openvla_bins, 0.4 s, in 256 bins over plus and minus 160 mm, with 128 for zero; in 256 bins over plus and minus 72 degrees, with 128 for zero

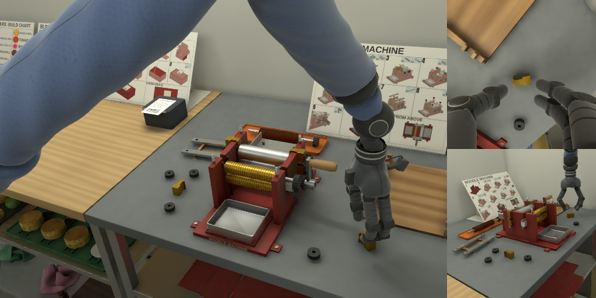R 315 166 991, 11 84 52, 17 50 -85, 46, tips 0 -35 177, 15 34 178, -15 34 178. Base. Camera 760, -11 -85 -52

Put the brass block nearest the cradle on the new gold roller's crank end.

131 148 141 128 128 128 38 128 138 129 128 118 128 128 119 128 128 128 128
